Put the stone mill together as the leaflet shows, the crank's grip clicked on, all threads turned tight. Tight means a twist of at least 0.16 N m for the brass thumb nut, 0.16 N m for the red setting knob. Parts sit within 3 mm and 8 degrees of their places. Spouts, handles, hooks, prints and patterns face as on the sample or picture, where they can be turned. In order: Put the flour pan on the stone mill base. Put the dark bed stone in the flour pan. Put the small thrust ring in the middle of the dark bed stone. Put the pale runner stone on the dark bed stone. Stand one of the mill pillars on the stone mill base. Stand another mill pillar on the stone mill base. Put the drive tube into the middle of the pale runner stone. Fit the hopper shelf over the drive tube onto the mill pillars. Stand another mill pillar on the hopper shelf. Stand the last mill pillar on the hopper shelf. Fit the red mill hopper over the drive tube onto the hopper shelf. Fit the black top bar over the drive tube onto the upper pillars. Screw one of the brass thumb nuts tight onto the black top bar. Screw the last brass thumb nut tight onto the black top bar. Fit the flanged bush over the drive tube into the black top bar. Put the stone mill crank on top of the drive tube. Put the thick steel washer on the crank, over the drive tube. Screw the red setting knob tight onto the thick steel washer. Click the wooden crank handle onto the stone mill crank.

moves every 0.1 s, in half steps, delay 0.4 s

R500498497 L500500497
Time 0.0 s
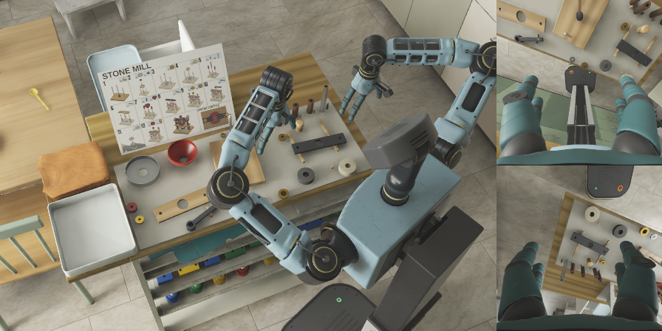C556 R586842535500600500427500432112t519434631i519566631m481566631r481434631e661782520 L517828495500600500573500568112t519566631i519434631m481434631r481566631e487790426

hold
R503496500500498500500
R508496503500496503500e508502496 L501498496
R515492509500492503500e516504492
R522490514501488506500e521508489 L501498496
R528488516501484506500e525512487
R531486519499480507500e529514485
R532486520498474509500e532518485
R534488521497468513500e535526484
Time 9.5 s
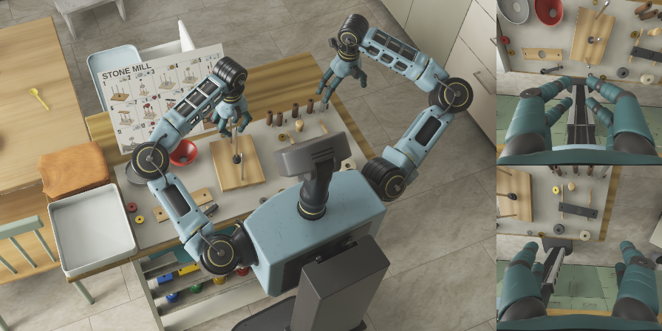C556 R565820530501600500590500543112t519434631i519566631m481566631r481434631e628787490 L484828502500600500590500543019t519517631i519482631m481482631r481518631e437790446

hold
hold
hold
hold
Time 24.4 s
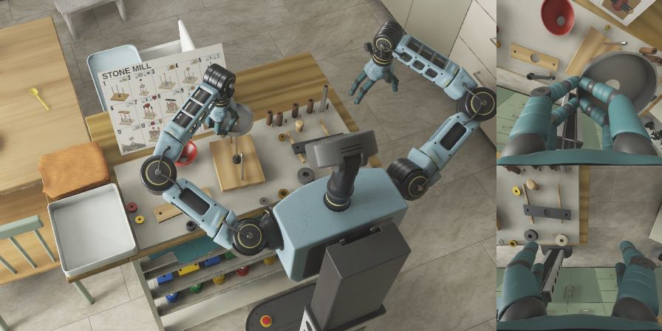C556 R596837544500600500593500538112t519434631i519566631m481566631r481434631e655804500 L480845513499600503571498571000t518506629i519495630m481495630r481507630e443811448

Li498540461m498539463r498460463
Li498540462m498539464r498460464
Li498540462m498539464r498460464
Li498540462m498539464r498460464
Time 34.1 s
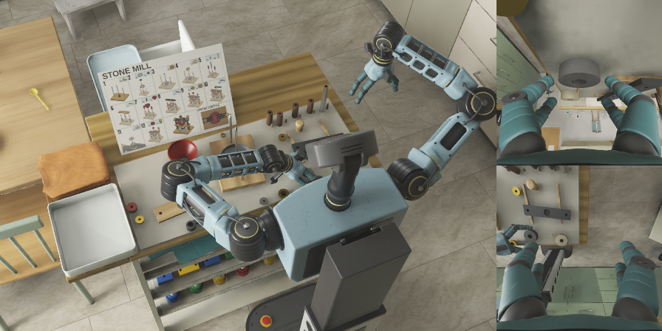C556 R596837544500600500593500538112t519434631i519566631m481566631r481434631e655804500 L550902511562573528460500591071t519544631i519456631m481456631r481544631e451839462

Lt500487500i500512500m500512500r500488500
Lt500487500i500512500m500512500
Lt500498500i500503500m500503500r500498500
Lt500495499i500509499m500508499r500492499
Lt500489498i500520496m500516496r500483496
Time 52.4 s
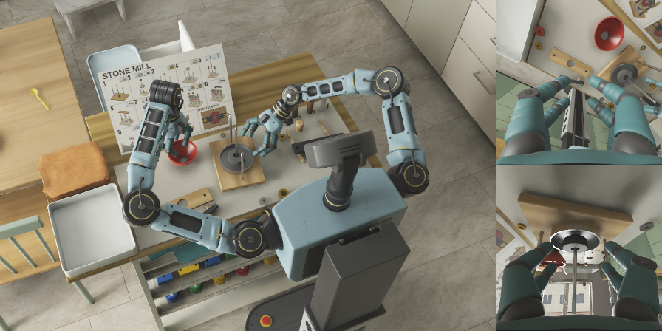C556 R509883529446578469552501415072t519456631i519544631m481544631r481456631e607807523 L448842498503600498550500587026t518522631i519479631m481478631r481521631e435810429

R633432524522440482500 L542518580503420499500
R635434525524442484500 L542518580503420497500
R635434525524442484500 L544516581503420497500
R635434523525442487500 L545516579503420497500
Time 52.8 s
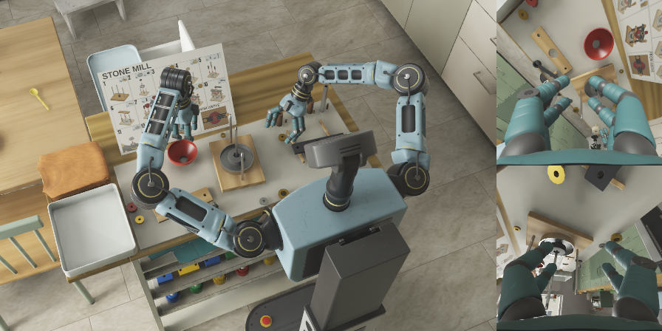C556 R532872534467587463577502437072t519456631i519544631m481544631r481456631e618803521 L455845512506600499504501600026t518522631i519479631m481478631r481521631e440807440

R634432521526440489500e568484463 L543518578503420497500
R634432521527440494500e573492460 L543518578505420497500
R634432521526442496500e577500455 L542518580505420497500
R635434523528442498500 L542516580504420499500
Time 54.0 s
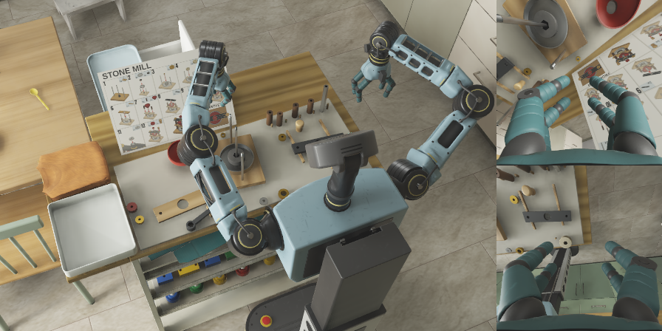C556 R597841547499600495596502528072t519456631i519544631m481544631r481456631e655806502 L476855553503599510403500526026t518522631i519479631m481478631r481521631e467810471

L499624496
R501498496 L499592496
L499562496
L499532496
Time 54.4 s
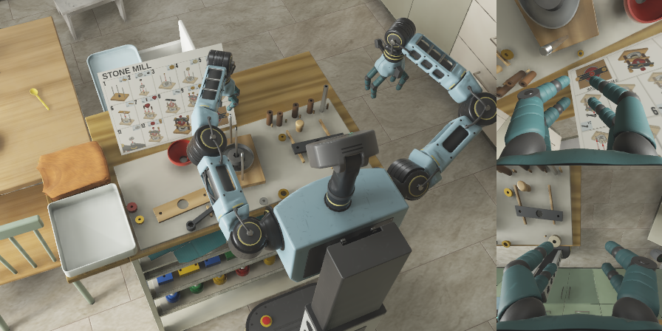C556 R604838548499600500592500539072t519456631i519544631m481544631r481456631e658809500 L479876558501599512400500508026t518522631i519479631m481478631r481521631e470821475

hold
hold
hold
hold
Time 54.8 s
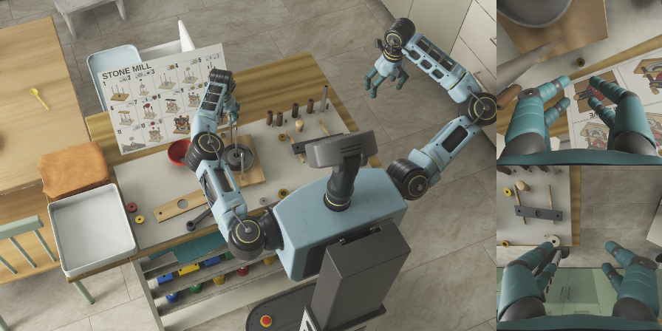C556 R605837548500600500592500539072t519456631i519544631m481544631r481456631e658809500 L479892558501599512400500508026t518522631i519479631m481478631r481521631e470827476

hold
hold
R497498495 L497498495
R495498494 L495498494
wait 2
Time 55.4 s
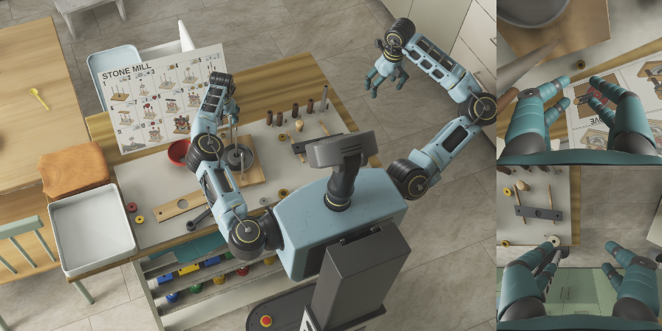C556 R604837548500600500592500539072t519456631i519544631m481544631r481456631e658809500 L479893558501599512400500508026t518522631i519479631m481478631r481521631e469827476

hold
hold
L499504496
L499512496
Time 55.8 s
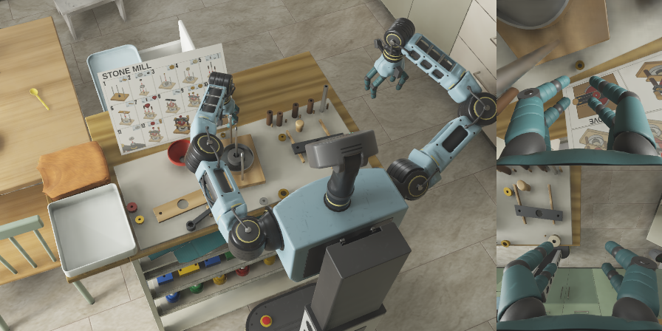C556 R604837548500600500592500539072t519456631i519544631m481544631r481456631e658809500 L478893558501599512400500508026t518522631i519479631m481478631r481521631e469827475

L497526495
L497538495
L497546495
L497548495500500500500
L497540495
L497530495
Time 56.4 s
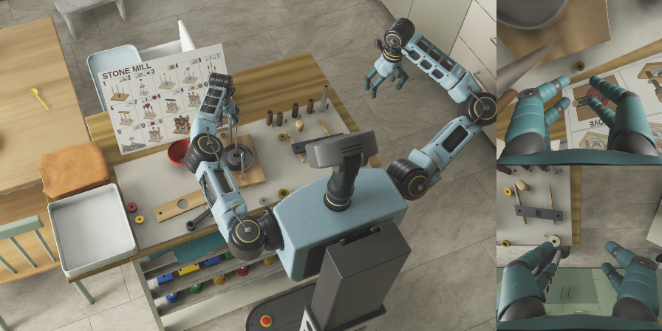C556 R604837548500600500592500539072t519456631i519544631m481544631r481456631e658809500 L478895558501599512400500508026t518522631i519479631m481478631r481521631e469828476

L499520496
L499514497
Lr500502501
hold
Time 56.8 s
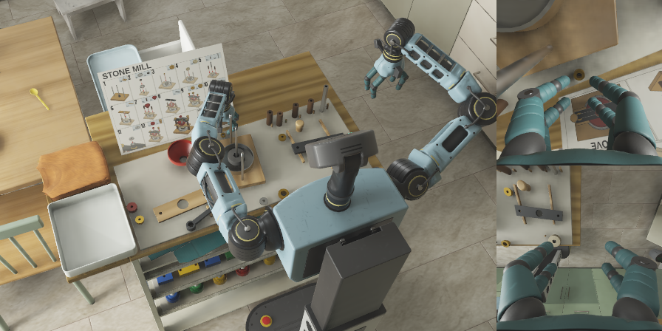C556 R604837548500600500592500539072t519456631i519544631m481544631r481456631e658809500 L478904558501599512400500508026t518522631i519479631m481478631r481521631e470833476

hold
Lt500495500i500505500m500505500r500496500
Lr500495500
Lr500494500
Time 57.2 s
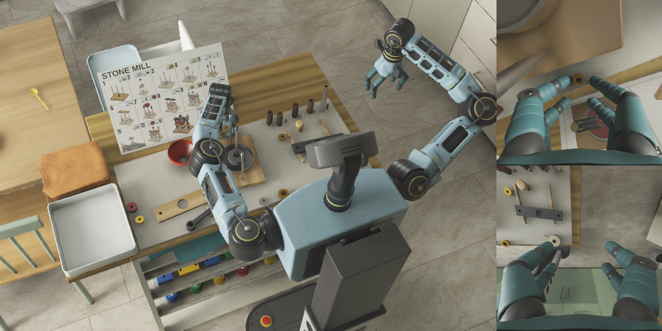C556 R604837548500600500592500539072t519456631i519544631m481544631r481456631e658809500 L478905558501599512400500508026t518522631i519479631m481478631r481521631e471834476

Lt500495500i500506500m500505500r500495500
L497502497500500500500t500495500m500505500r500494500
Lt500495500i500506500r500494500
Lt500495500i500507499m500505500r500494500
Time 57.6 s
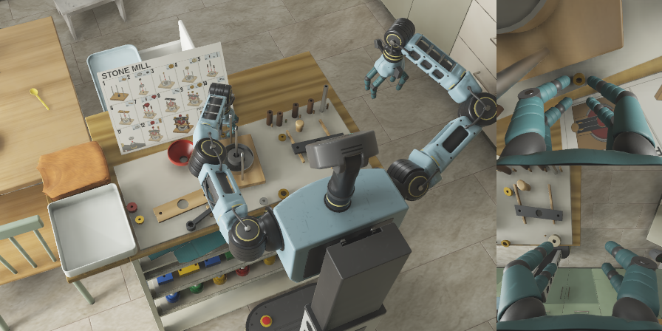C556 R604837548500600500592500539072t519456631i519544631m481544631r481456631e658809500 L478905558501599512400500508021t518517631i519480631m481482631r481517631e471834476

Lt500495500i500508499m500505500r500494500
Lt500495500m500505500r500494500
Lt500500499i500503499m500505500r500495500
Lt500501500m500505500
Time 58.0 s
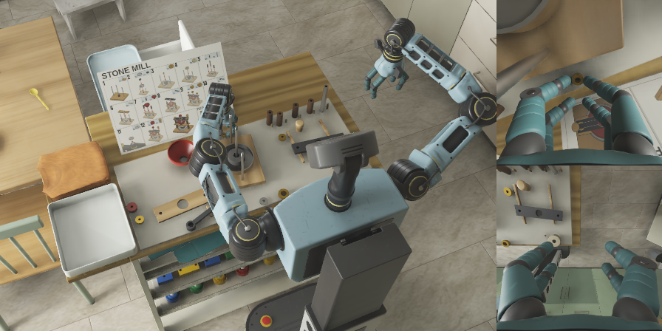C556 R604837548500600500592500539072t519456631i519544631m481544631r481456631e658809500 L478905558501599511400500508015t518512631i519481632m481487631r481511631e471834477

Lt500498499i500505498m500501499r500498499
Lt500494498i500511496m500505497r500493496
Lt500493498i500513496m500507496r500491495
L499502497i500513496
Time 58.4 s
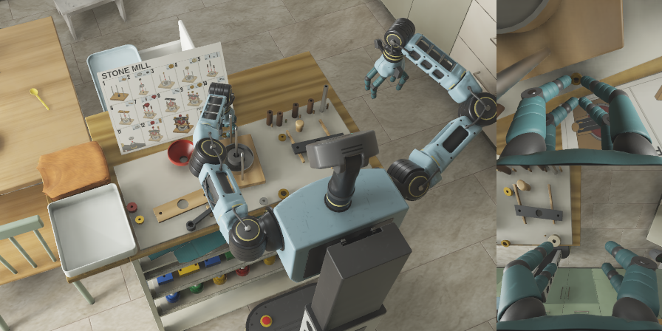C556 R604837548500600500592500539072t519456631i519544631m481544631r481456631e658809500 L478905558501599511400500508013t518510631i519481632m481492631r481506632e471834477

L499500497
L499496497r500493497
L499488497
L499478497t500497499m500508497r500492497
L499462497t500497498i500507497m500509496r500491495
L499450496t500495498i500508497m500510495r500489495
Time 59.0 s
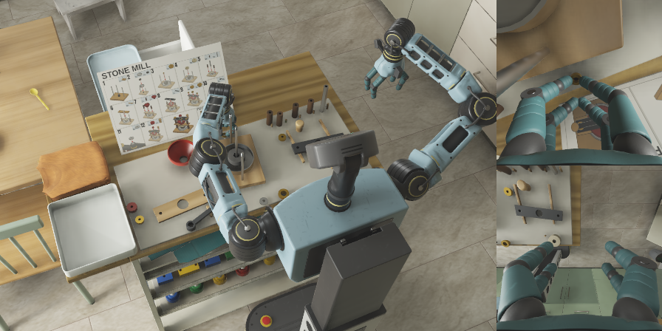C556 R604837548500600500592500539072t519456631i519544631m481544631r481456631e658809500 L478905558501599512400500508002t518505630i519487630m481492630r481505630e471833477

L500454494t500495497i500509496m500512494r500488494
L499466496
L499482496
hold
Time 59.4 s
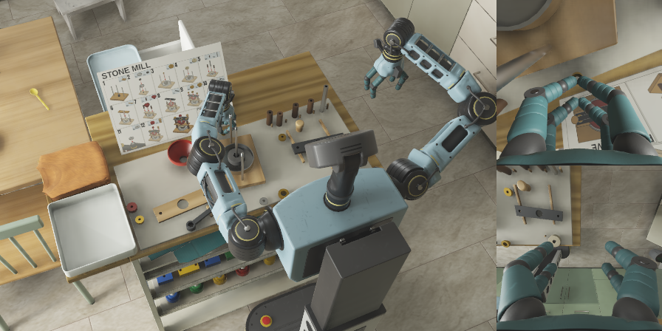C556 R604837548500600500592500539072t519456631i519544631m481544631r481456631e658809500 L478901558501599512400500508000t518505630i519489629m481493630r481504631e470832476

hold
hold
hold
L499492497
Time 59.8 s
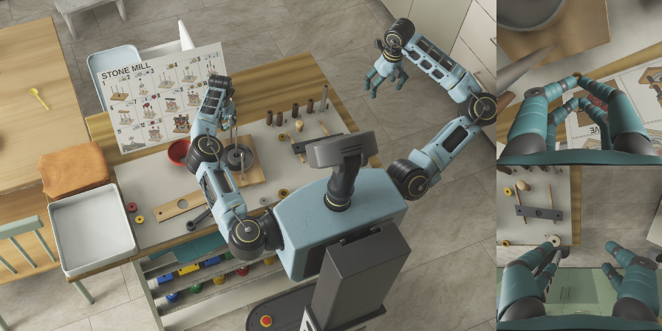C556 R604837548500600500592500539072t519456631i519544631m481544631r481456631e658809500 L478896558501599512400500508000t518505629i519489629m481493630r481504631e469828476

L499484497
L499462497500502500500
L499440496500504500500
L499410496500510500500
L499384496500514500500e510448495
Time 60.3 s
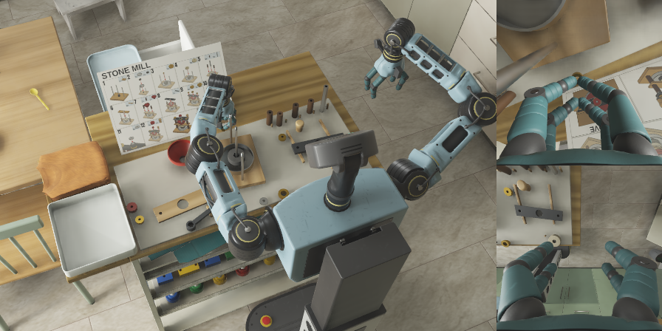C556 R604837548500600500592500539072t519456631i519544631m481544631r481456631e658809500 L478895558501599512400500508000t518505629i519489629m481493630r481504631e469828476

L499366496500518500500e520442498
L502356494500520500500
L507364490500520500500
L515380484500520500500
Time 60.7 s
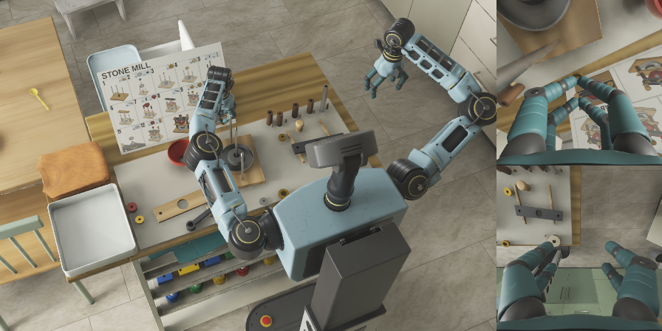C556 R604837548500600500592500539072t519456631i519544631m481544631r481456631e658809500 L478884558501599512401500511000t518505629i519489629m481493630r481504631e469824475

L537418470500522500500
L558458453500522500500
L583500436500522500500
L599530424501520498500
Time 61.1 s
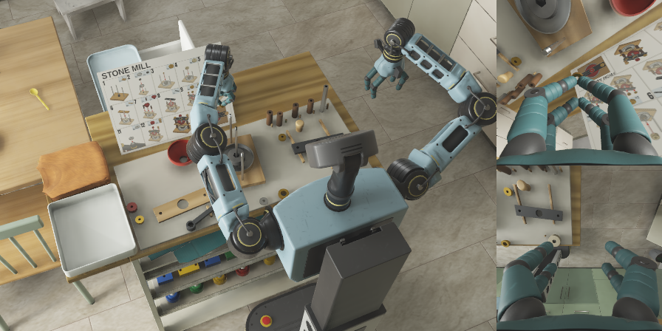C556 R604837548500600500592500539072t519456631i519544631m481544631r481456631e658809500 L478860557502599512403500523000t518505629i519489629m481493630r481504631e472814474

L609550419499520497500
L614556416499520497500
L614558416499522497500
L615558414499522497500
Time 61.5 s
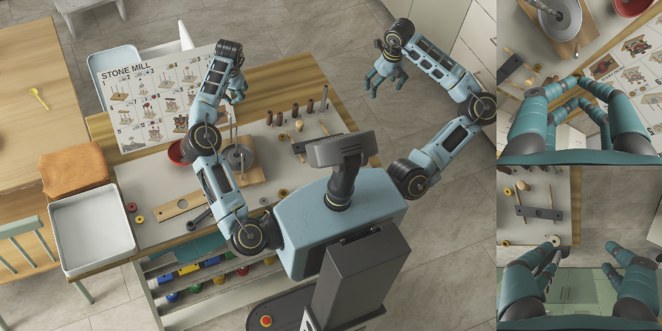C556 R604837548500600500592500539072t519456631i519544631m481544631r481456631e658809500 L491855548503599512407499536000t518505629i519489629m481493630r481504631e466806469

L615558414499522497500
L614558416499522497500
L608564421499522497500e530502520
L597574430499520497500e534510525
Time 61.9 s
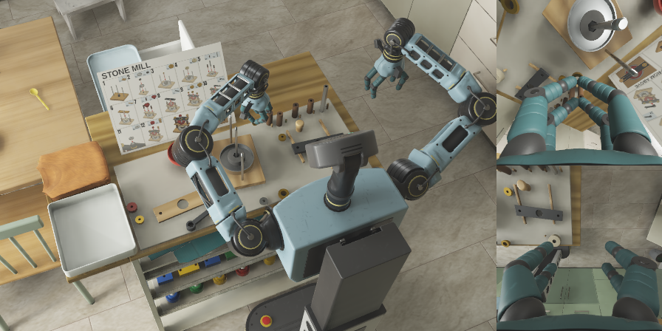C556 R604837548500600500592500539072t519456631i519544631m481544631r481456631e658809500 L511864535505599511412499548000t518505629i519489629m481493630r481504631e463805466

L574592443499520497500
L550608459499520497500
L526614477499520497500
L510610488500518500500
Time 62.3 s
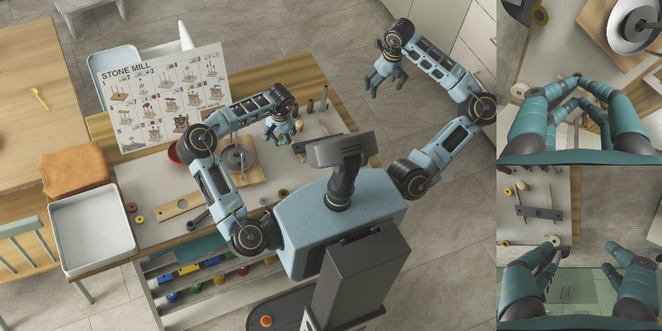C556 R604837548500600500592500539072t519456631i519544631m481544631r481456631e658809500 L530875522506599510419499558000t518505629i519489629m481493630r481504631e467805469

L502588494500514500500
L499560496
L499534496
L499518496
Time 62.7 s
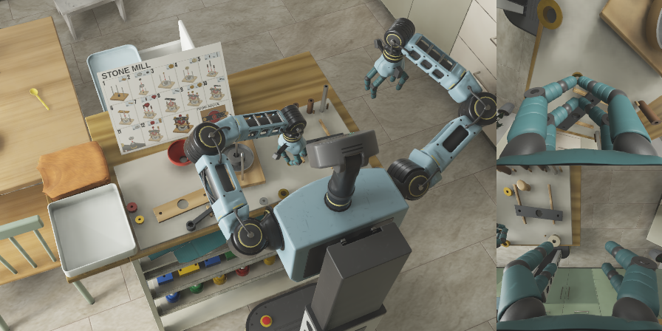C556 R604837548500600500592500539072t519456631i519544631m481544631r481456631e658808500 L536894517508599509426500568000t518505629i519489629m481493630r481504631e471813474

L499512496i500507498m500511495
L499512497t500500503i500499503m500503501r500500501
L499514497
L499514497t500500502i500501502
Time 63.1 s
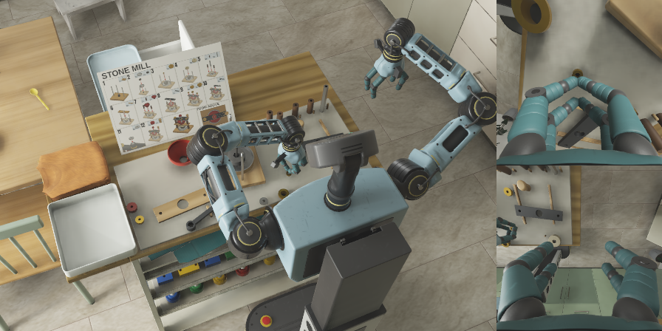C556 R604837548500600500592500539072t519456631i519544631m481544631r481456631e658808500 L536902517508599508429500570000t518504629i519491628m481493630r481504631e472817475

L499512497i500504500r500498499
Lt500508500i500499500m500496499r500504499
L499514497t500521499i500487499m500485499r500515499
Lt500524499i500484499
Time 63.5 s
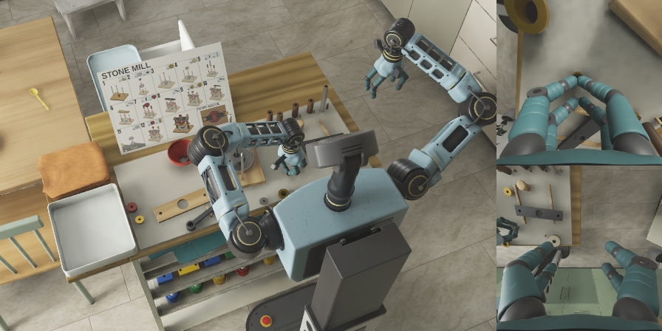C556 R604837548500600500592500539072t519456631i519544631m481544631r481456631e658808500 L536904517508599509429500570000t519504631i519490631m481493632r481507632e472818476

Lt500518500i500484499
Lt500504501
Li500493501
Lt500500501i500502500m500503499r500497499
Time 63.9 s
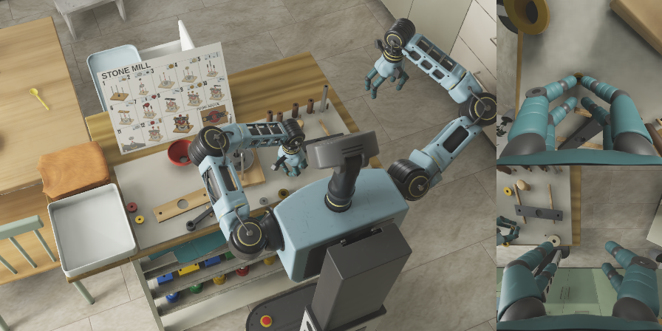C556 R604838548500600500592500539072t519456631i519544631m481544631r481456631e658808500 L536906517508599508429500570021t518520630i519483631m481483631r481516632e472819476

Lt500496499i500511499m500509497r500491497
Lt500493498i500516497m500513496r500487496
Lt500492498i500514497
Lt500499501i500496502m500493502r500507502
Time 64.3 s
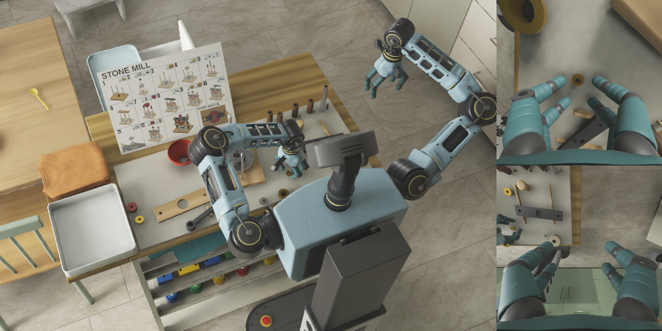C556 R604837548500600500592500539072t519456631i519544631m481544631r481456631e658808500 L536906517508599509429500570035t518525631i519474630m481479631r481521631e472819476

Lm500489503r500511503
hold
Lt500503501
Lt500503501i500496500
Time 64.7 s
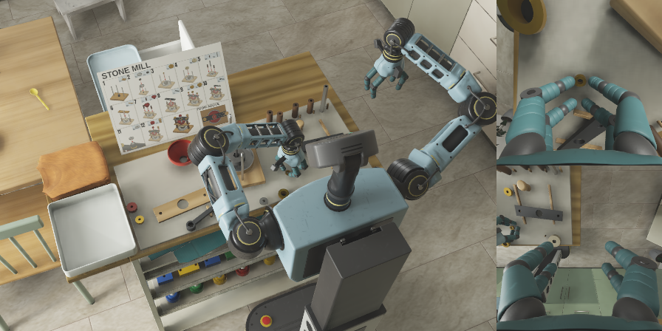C556 R604837548500600500592500539072t519456631i519544631m481544631r481456631e658808500 L536906517508599508429500570016t518519630i519487628m481489628r481511628e472819476

hold
Lt500504501i500496500
L499496497i500499500
L499490497
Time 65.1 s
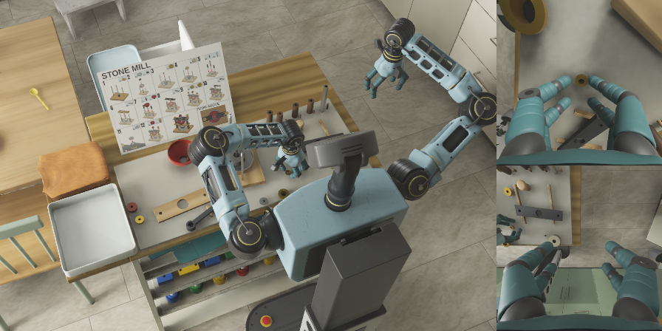C556 R604837548500600500592500539072t519456631i519544631m481544631r481456631e658808500 L536906517508599508429500570024t518521631i519480631m481479631r481521631e472819476

L498482499i500501500
L499476497t500499500
L499476497
L501480496t500498499
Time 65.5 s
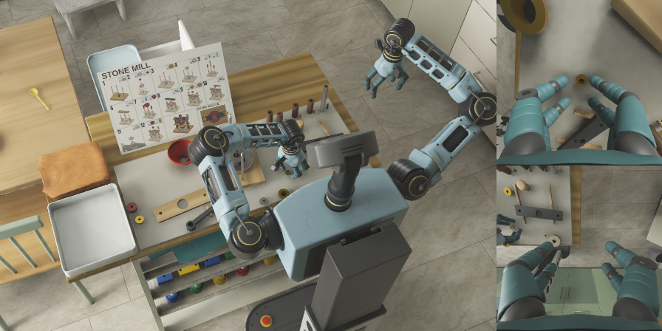C556 R604837548500600500592500539072t519456631i519544631m481544631r481456631e658808500 L536905517508599508429500570030t518524632i519477631m481478631r481522631e472819476

L501488498
hold
L499498497
hold
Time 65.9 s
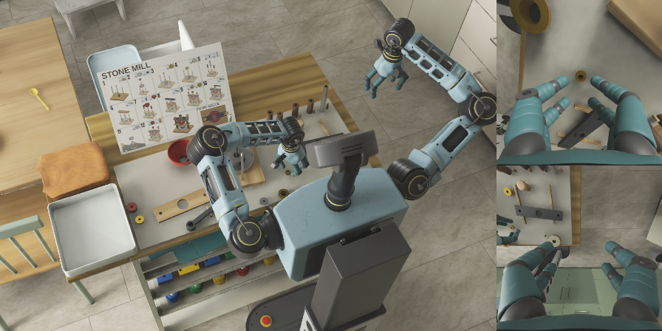C556 R604837548500600500592500539072t519456631i519544631m481544631r481456631e658808500 L536901517508599509429500570029t518523631i519478631m481478631r481522631e471817475

hold
Lt500502501i500498501m500497501r500503501
Lt500512503i500487503m500487503r500513503
Lt500525503i500476503m500471503r500529503
Lt500535501i500463501m500466501r500534501
Lt500532498i500466498m500467498r500533498
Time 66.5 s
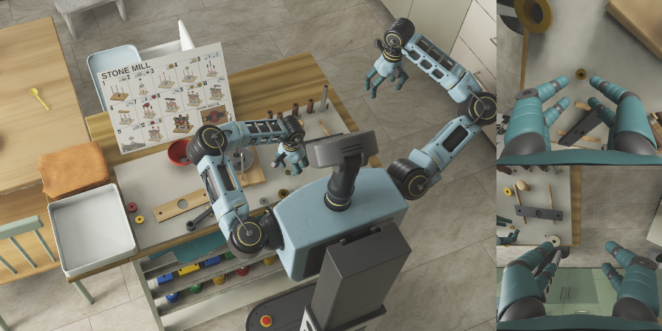C556 R604837548500600500592500539072t519456631i519544631m481544631r481456631e658808500 L536901517508599508429500570029t518522631i519477631m481478631r481522631e471817475

Lt500520497r500522497
Lt500510497m500488497r500512497
hold
hold
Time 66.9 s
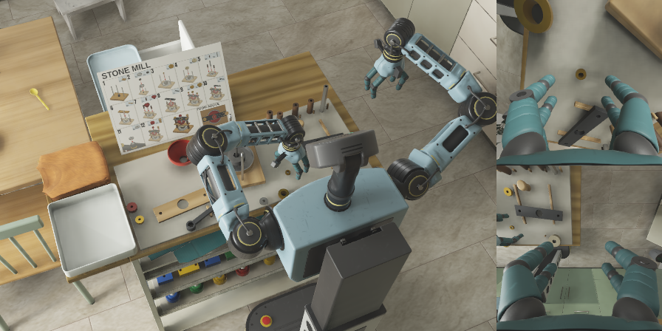C556 R604837548500600500592500539072t519456631i519544631m481544631r481456631e658808500 L536901517508599508429500570095t518556634i519445634m481446634r481554634e471817475

L499498497503502499500t500488500i500511499m500511499r500489499
L499498497503502497500
L497496497506502494500t500488500m500511500r500489500
L495496494509500492500t500489499i500510499m500511499r500490499
L494494494511500491500t500489498i500512500m500512499r500489500
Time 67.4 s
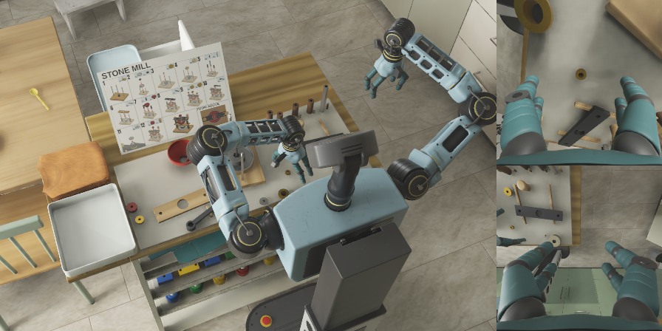C556 R604837548500600500592500539072t519456631i519544631m481544631r481456631e658808500 L536901517508599508429500570112t518566631i519434632m481434631r481566631e471817475

L494494492512500489500t500488492i500512496m500512495r500489496
L495492494512500487500t500485485i500512489m500513488r500488489
L495492494513502485500t500485484i500517483m500517483r500484484
L494492494512502487500t500488487i500515484m500514485r500485484
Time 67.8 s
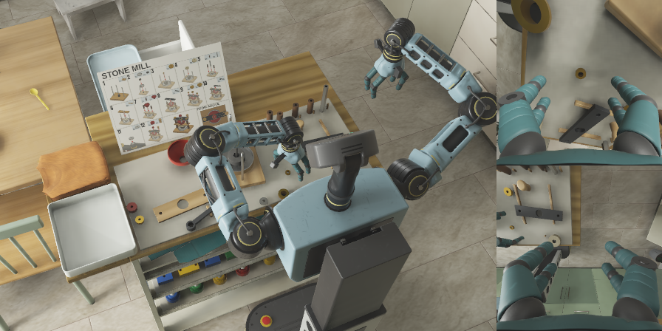C556 R604837548500600500592500539072t519456631i519544631m481544631r481456631e658808500 L536900517511599511429500571089t518551631i519446631m481447631r481553631e469817474

L494492492512502487500t500491491i500511487m500510488r500488487
L494494492512500487500t500493495i500508492m500508493r500492491
L496494492513500485500t500498498i500506496m500506496r500493495e476498482
L495494494513500485500t500498500i500503498m500502498r500498498
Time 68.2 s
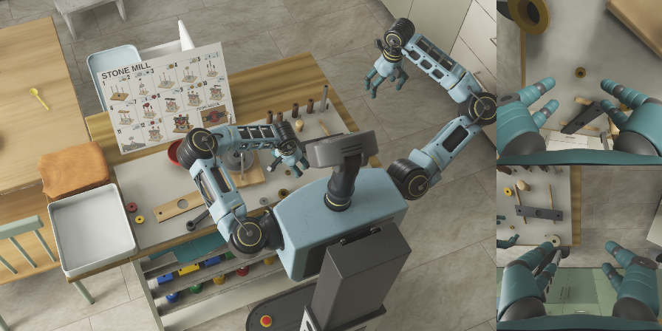C556 R604837548500600500592500539072t519456631i519544631m481544631r481456631e658808500 L536899516519596519429500571049t519531616i519466620m481467619r481535620e463816470

L495492494512502487500t500499500i500503499m500502499r500497499
L494492494512502487500t500497499i500502499m500502499r500498499
L494494492512502487500t500499500r500498500
L494494492512500487500m500501500r500499500
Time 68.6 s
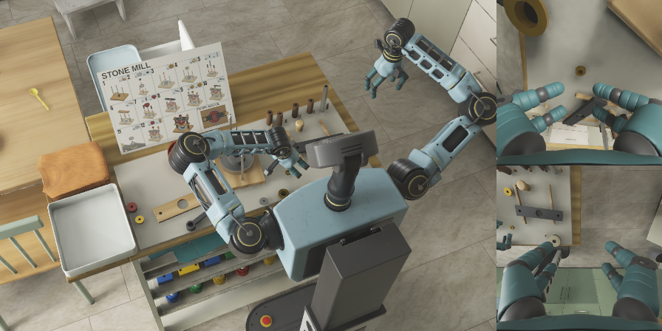C556 R604837548500600500592500539072t519456631i519544631m481544631r481456631e658809500 L535898516527593526430500571031t518523609i519476610m481476610r481524610e459815467

L496494492515500486500
L495492494515500486500
L495494494513502485500
L495494494512502487500
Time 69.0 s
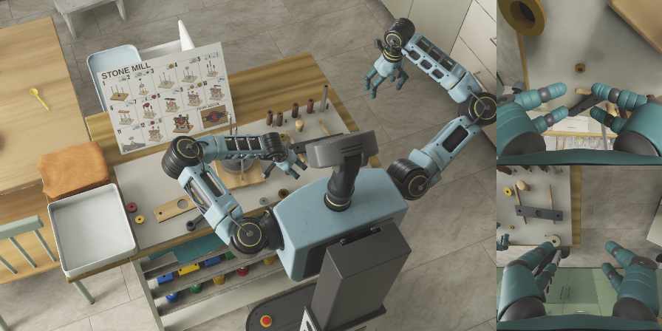C556 R604837548500600500592500539072t519456631i519544631m481544631r481456631e658809500 L534897515534588533431500572028t518522609i519478609m481478609r481522609e454817464

L494494492512502487500
L494492494512500487500e474518475
L496494492512500487500e474520475
L496494492512500487500
